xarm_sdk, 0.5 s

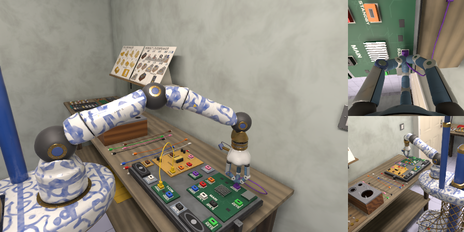R 634 -262 89, 8 -4 -100, 85 -52 9, 2, tips 0 -8 146, 8 4 146, -9 4 145. Base. Camera 17 -637 588, 57 75 -33, 80 -60 2
arm.set_servo_cartesian([634.2, -261.9, 89.2, 175.1, -0.3, 58.3])
arm.set_gripper_position(10)
arm.move_thumb(0.0, -8.0, 145.7)
arm.move_index(7.9, 4.1, 145.6)
arm.move_middle(-8.8, 3.7, 145.2)
base.move(0.0, 0.0, 0.0)

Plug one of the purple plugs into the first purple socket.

arm.set_servo_cartesian([633.5, -262.4, 89.0, 175.8, -0.4, 58.5])
arm.set_gripper_position(0)
arm.move_thumb(0.0, -7.9, 149.3)
arm.move_index(3.9, 3.1, 145.9)
arm.move_middle(-3.9, 3.7, 144.2)
